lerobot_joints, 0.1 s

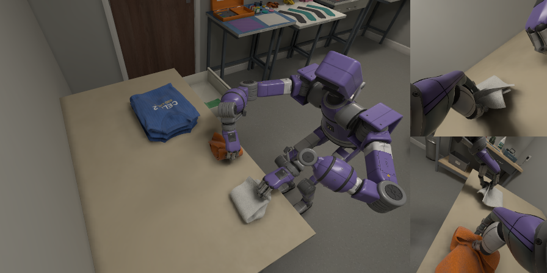R joints 124 26 -68 68 95 -83 -35, 633 -73 840, -4 -14 -99, 24 96 -14, 7, tips 16 37 124, 21 60 126, 3 58 125, -13 53 122. L joints 118 51 -76 116 35 -74 68, 634 159 845, 34 0 -94, -94 -1 -34, 8, tips 16 -39 123, 21 -62 124, 4 -62 125, -13 -58 122. Torso joints 219. Base. Camera 1089 473 1697, -34 -60 -73, -88 48 2
{"right_j1.pos": 123.9, "right_j2.pos": 26.1, "right_j3.pos": -68.3, "right_j4.pos": 68.0, "right_j5.pos": 95.2, "right_j6.pos": -82.8, "right_j7.pos": -35.0, "right_grip.pos": 7, "right_thumb_x.pos": 16.4, "right_thumb_y.pos": 37.3, "right_thumb_z.pos": 123.7, "right_index_x.pos": 20.9, "right_index_y.pos": 60.5, "right_index_z.pos": 125.7, "right_middle_x.pos": 3.5, "right_middle_y.pos": 58.0, "right_middle_z.pos": 125.2, "right_ring_x.pos": -12.5, "right_ring_y.pos": 52.8, "right_ring_z.pos": 121.6, "left_j1.pos": 118.1, "left_j2.pos": 51.1, "left_j3.pos": -75.6, "left_j4.pos": 116.5, "left_j5.pos": 35.0, "left_j6.pos": -74.0, "left_j7.pos": 68.4, "left_grip.pos": 9, "left_thumb_x.pos": 16.3, "left_thumb_y.pos": -38.5, "left_thumb_z.pos": 122.8, "left_index_x.pos": 20.9, "left_index_y.pos": -61.9, "left_index_z.pos": 124.4, "left_middle_x.pos": 3.7, "left_middle_y.pos": -61.6, "left_middle_z.pos": 125.1, "left_ring_x.pos": -12.8, "left_ring_y.pos": -58.0, "left_ring_z.pos": 121.6, "t1.pos": 218.7, "forward.pos": 0.0, "left.pos": 0.0, "turn_left.pos": 0.0}

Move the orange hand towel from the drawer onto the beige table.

{"right_j1.pos": 123.5, "right_j2.pos": 25.7, "right_j3.pos": -68.2, "right_j4.pos": 68.4, "right_j5.pos": 94.8, "right_j6.pos": -81.9, "right_j7.pos": -34.1, "right_grip.pos": 0, "right_thumb_x.pos": 16.4, "right_thumb_y.pos": 53.3, "right_thumb_z.pos": 117.7, "right_index_x.pos": 19.9, "right_index_y.pos": 48.5, "right_index_z.pos": 121.7, "right_middle_x.pos": 4.0, "right_middle_y.pos": 52.2, "right_middle_z.pos": 122.7, "right_ring_x.pos": -12.5, "right_ring_y.pos": 52.6, "right_ring_z.pos": 121.6, "left_j1.pos": 118.4, "left_j2.pos": 52.3, "left_j3.pos": -76.9, "left_j4.pos": 118.9, "left_j5.pos": 34.0, "left_j6.pos": -74.4, "left_j7.pos": 70.2, "left_grip.pos": 0, "left_thumb_x.pos": 17.0, "left_thumb_y.pos": -50.2, "left_thumb_z.pos": 118.4, "left_index_x.pos": 20.6, "left_index_y.pos": -54.1, "left_index_z.pos": 122.0, "left_middle_x.pos": 4.1, "left_middle_y.pos": -59.1, "left_middle_z.pos": 123.7, "left_ring_x.pos": -12.8, "left_ring_y.pos": -58.4, "left_ring_z.pos": 121.3, "t1.pos": 218.2, "forward.pos": -0.1, "left.pos": 0.1, "turn_left.pos": 0.0}
